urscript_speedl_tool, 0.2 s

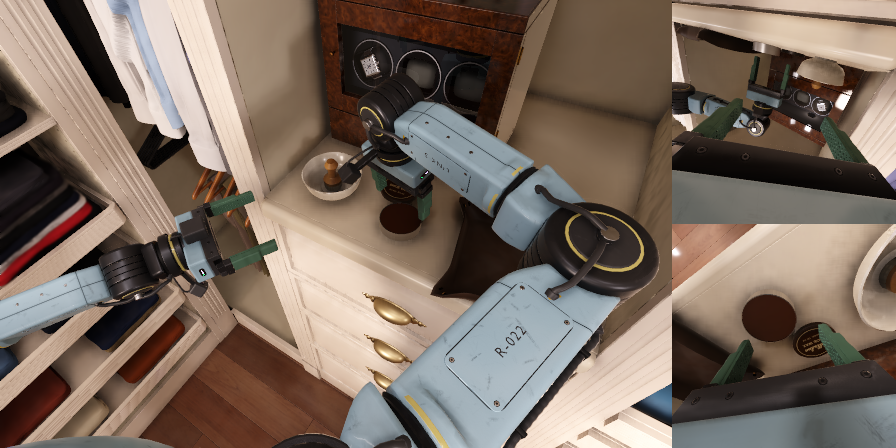R 80 519 486, 14 98 11, -66 1 75, 92. L -166 486 418, 90 0 43, -43 -1 90, 110. Camera 569, -6 77 64, 100 7 0

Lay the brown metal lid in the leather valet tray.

speedl(in_tool([-0.151, 0.132, 0.014, 0.00, 0.00, 0.00]), a=5) # right
rq_move(42) # right
speedl(in_tool([0.000, 0.000, 0.000, 0.00, 0.00, 0.00]), a=5) # left
rq_move(1) # left
